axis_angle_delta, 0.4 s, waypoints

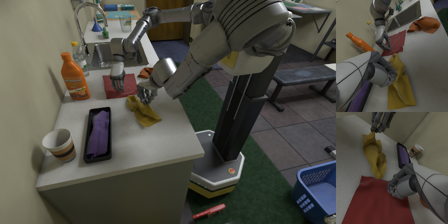R 648 -129 946, 0 0 -100, 36 93 0, 0, tips 19 50 133, 26 58 136, 6 54 134, -11 51 132. L 531 95 1005, 1 -1 -100, -55 83 -1, 0, tips 19 -53 131, 26 -60 136, 6 -59 136, -12 -53 131. Base. Camera 641 734 1505, -23 -72 -66, -96 28 3

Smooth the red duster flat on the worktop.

right position: 2.4 0.8 -2.0; rotation: -0.47 -0.81 -0.35 0.1; thumb: 0.1 1.2 -0.4; index: -0.2 -1.1 -0.4; middle: 0.0 -0.3 -0.1; ring: 0.0 0.2 0.0
left position: 0.1 0.0 -0.1; rotation: -0.75 0.66 -0.06 0.1; thumb: 0.0 -0.7 -0.3; index: -0.2 1.2 -0.5; middle: 0.0 0.7 -0.3
base: 0.0 0.0 0.0
